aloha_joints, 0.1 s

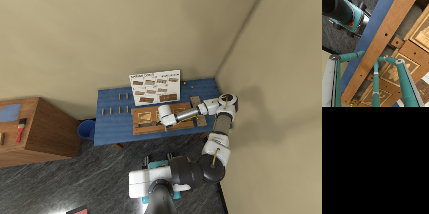R joints 80 40 -115 131 62 -74 97, 390 -88 61, 2 -1 -100, 100 0 2, 24, tips 0 -42 199, 4 5 199, -4 5 199. Torso joints 452. Base. Camera 39 -16 1156, 43 -5 -90, -13 -99 0
[1.397, 0.694, -1.999, 2.281, 1.076, -1.283, 1.695, 0.14, 0.000, -0.042, 0.199, 0.004, 0.005, 0.199, -0.004, 0.005, 0.199, 0.452, 0.000, 0.000, 0.000]

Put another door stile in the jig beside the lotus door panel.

[1.392, 0.694, -2.003, 2.279, 1.067, -1.281, 1.698, 0.14, 0.000, -0.043, 0.199, 0.004, 0.005, 0.199, -0.004, 0.005, 0.200, 0.452, 0.000, 0.000, 0.000]
